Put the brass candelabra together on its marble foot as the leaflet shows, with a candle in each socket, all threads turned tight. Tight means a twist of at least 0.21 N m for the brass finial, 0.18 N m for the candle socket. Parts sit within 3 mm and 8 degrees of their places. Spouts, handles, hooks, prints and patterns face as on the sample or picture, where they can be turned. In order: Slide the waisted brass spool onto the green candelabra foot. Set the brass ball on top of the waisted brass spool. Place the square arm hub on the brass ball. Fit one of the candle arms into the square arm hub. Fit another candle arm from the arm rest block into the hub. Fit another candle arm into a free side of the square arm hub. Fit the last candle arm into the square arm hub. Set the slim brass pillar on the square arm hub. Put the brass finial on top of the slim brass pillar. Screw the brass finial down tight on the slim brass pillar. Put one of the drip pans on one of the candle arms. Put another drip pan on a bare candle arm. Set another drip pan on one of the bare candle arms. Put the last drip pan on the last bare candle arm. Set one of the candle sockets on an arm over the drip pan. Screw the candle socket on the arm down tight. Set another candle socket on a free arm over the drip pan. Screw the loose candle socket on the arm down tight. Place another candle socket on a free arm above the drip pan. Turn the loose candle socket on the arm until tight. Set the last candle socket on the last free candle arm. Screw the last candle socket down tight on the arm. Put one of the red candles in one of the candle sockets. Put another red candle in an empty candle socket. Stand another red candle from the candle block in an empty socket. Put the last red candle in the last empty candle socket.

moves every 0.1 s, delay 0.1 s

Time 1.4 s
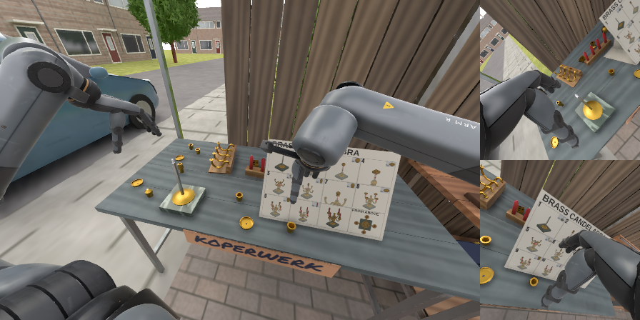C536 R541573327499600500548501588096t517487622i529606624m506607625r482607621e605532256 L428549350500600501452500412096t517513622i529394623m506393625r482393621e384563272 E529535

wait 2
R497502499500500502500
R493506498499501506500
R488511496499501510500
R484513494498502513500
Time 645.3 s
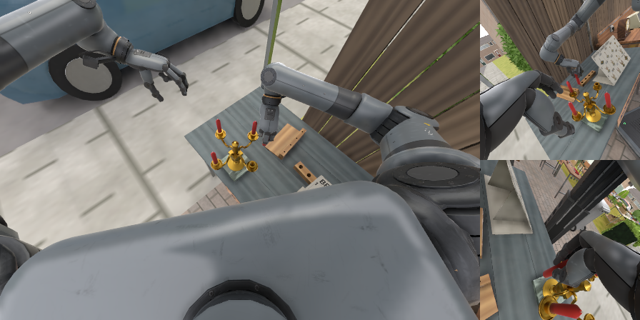C566 R526631336497600504484503401008t516534623i524557624m506561624r486543556e594573304 L445591353524595479404520481067t517495624i527412625m506412625r487459567e387537278 E489566

R477493457500510501500
R489497456500510501500
R498499466500507501500
R501500478500504501500
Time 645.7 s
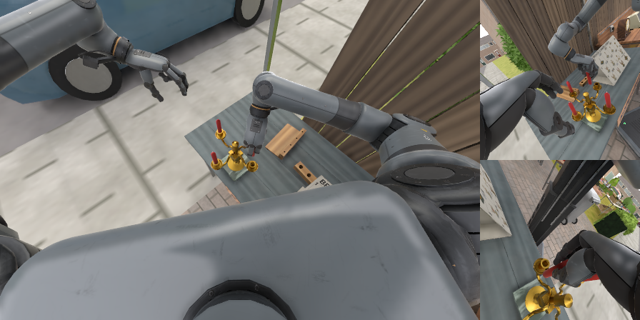C566 R515628319497600505471503404008t516534623i524557624m506561624r486543556e597576299 L445591353524595479404520481067t517495624i527412625m506412625r487459567e388537278 E489566

R501501490
hold
hold
R500500500
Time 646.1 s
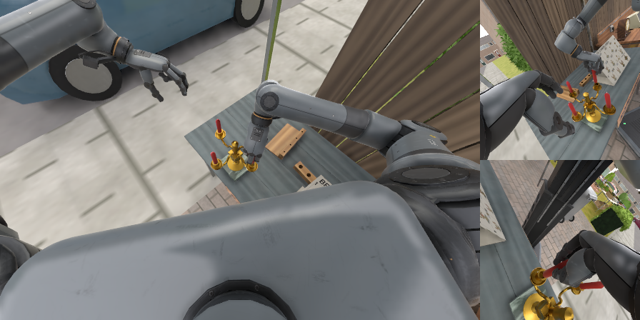C566 R515628313496600505467503406008t516534623i524557624m506561624r486543556e600576296 L445591353524595479404520481067t517495624i527412625m506412625r487459567e387537278 E489566

R500501499t506529487m500485492
R501507498
R501513498
R501513498501500501500
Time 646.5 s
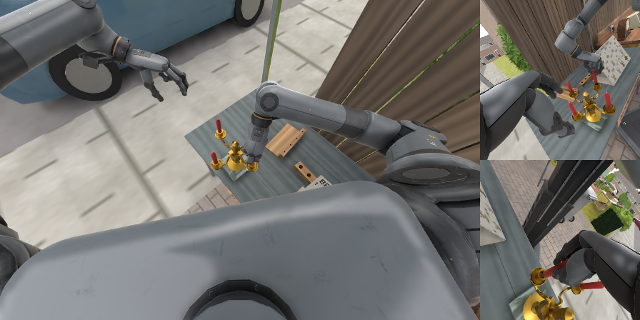C566 R515629313496600505467503406008t517534623i524557624m506561624r486543556e600577296 L445591353524595479404520481067t517495624i527412625m506412625r487459567e387537278 E489566

R501510499
R501508499501500501500
R501508498502501501500
R501510499
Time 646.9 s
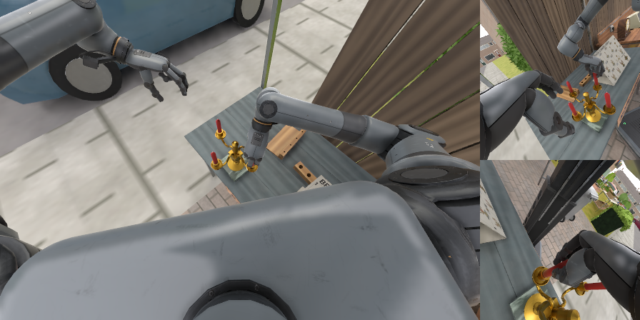C566 R515633313495600506467504406008t517534623i524557624m506561624r486543556e600578294 L445591353524595479404520481067t517495624i527412625m506412625r487459567e387537278 E489566

R501512500
R500513501500500500500
R500513502
R500512502
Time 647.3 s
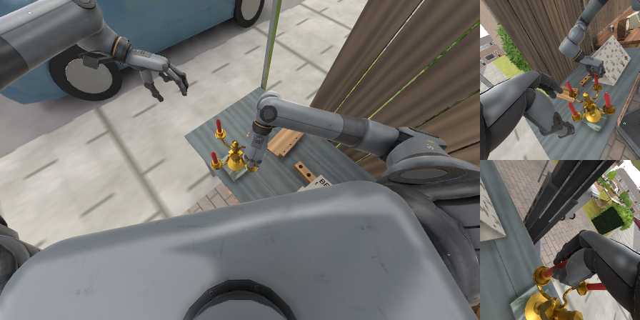C566 R516636312494600508466505406008t517534623i524556624m506560624r486543556e601579294 L445591353524595479404520481067t517495624i527412625m506412625r487459567e387537278 E489566

R500511501
R500509501500500500500
hold
hold
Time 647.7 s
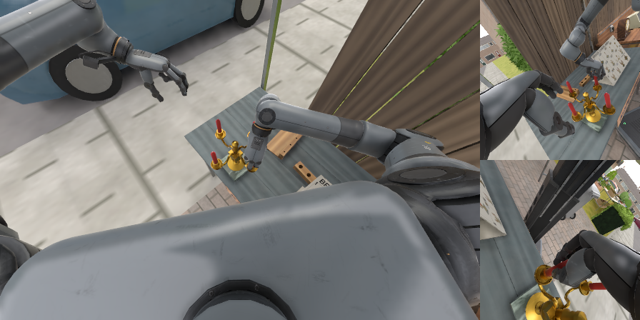C566 R515639313494599508467505406008t517534623i524556624m506560623r486543556e600580293 L445591353524595479404520481067t517495624i527412625m506412625r487459567e387537279 E489566

hold
R499503503498500499500
R498500504497500498500
R497498505496500497500
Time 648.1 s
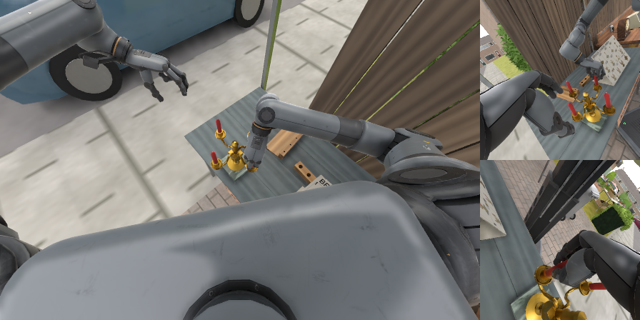C566 R515638313494600506467504406008t517534623i524556624m506560624r486543556e600580294 L445591353524595479404520481067t517495624i527412625m506412625r487459567e387537279 E489566

R497497505496500497500
R497497504498500498500
hold
hold
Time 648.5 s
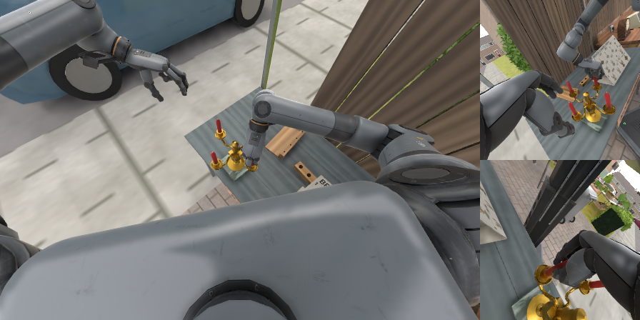C566 R515637314498600502467501406008t517534623i524557624m506561624r486543556e597580296 L445591353524595479404520481067t517495624i527412625m506412625r487459567e387537278 E489566

R500500500500500500500
Rt503522492i499487495m500489495
Rt501508498i500495499m500496499
Rt500499500i500501500m500501500
Rt500499500m500501500
Rt500499499i500501499m500502499
